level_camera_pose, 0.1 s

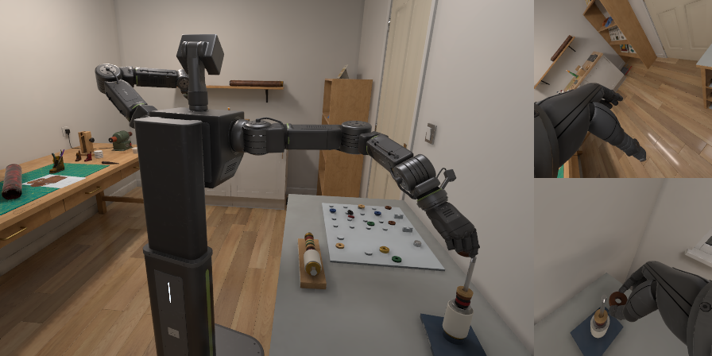R 449 358 595, 44 90 7, 16 0 -99, 16, tips 13 18 105, 13 56 106, 5 37 57, -8 35 51, -18 34 46. L -321 193 1498, 0 100 0, -38 0 -92, 81, tips 13 10 103, 18 -89 104, 3 -89 105, -11 -90 102, -24 -88 86. Base. Camera 626, 1 31 95, 100 -2 0
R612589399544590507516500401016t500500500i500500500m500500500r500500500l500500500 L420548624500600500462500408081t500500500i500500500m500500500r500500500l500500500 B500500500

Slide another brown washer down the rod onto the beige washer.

R614590399544590507516500401000t501507499i501493499l500500499
